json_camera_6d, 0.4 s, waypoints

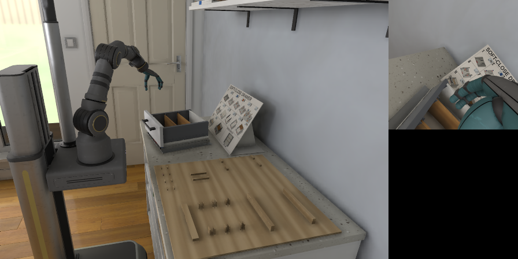R -227 -227 1502, -2 93 37, 90 -14 40, 60, tips 13 3 105, 18 76 105, 4 76 105. Base. Camera 627, 2 -93 -37
{"arm": {"position": [-0.227, -0.227, 1.502], "rotation": [-0.425, -0.345, 0.837, 0.905, -0.144, 0.400], "gripper": 0.060, "thumb": [0.013, 0.003, 0.105], "index": [0.018, 0.076, 0.105], "middle": [0.004, 0.076, 0.105]}, "base": [0.000, 0.000, 0.000]}

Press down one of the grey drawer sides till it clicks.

{"done": true}
